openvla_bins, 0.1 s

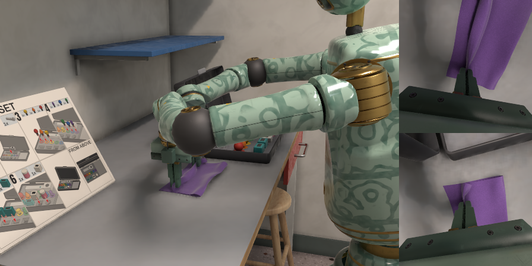R -9 88 1333, 8 88 48, 95 8 -31, 3. L -65 134 1177, 4 93 37, 95 8 -31, 3. Base. Camera 469, -1 -96 -27

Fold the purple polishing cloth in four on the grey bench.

126 127 129 128 128 128 37 125 127 129 127 128 128 35 128 128 128
